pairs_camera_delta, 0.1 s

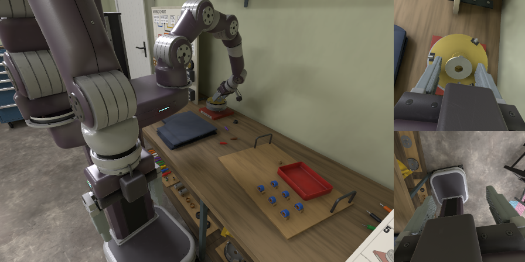R -119 151 367, -1 86 51, -72 35 -60, 94. L 135 -204 1205, -38 35 86, 83 -27 48, 62. Base. Camera 555, 1 -86 -51

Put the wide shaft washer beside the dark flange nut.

R: position x=+0 y=+0 z=+0 rotation rx=+0.0 ry=+0.0 rz=+0.0 | L: position x=+0 y=+0 z=+0 grip=-40 | base forward=+0 left=+0 turn_left=+0.0
